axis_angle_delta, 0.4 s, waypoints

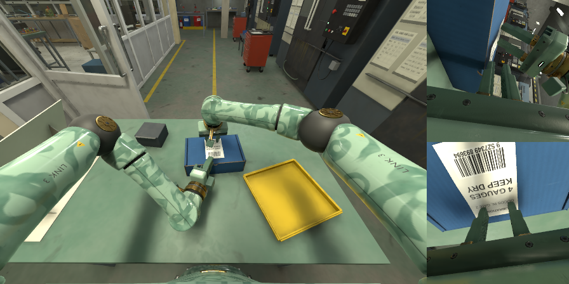R 589 5 94, 29 3 -96, -12 99 0, 34. L 464 12 102, 94 -32 -13, 14 2 99, 12. Base. Head 0 46. Camera 138 0 549, 69 0 -72, 0 -100 0

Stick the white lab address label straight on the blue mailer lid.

right position: -3.4 -0.4 0.7; rotation: -0.79 0.59 -0.16 0.3; gripper: 3.4
left position: -1.5 7.1 4.2; rotation: 0.01 -0.03 -1.00 13.0
base: 0.0 0.0 0.0
head: 0.1 0.0
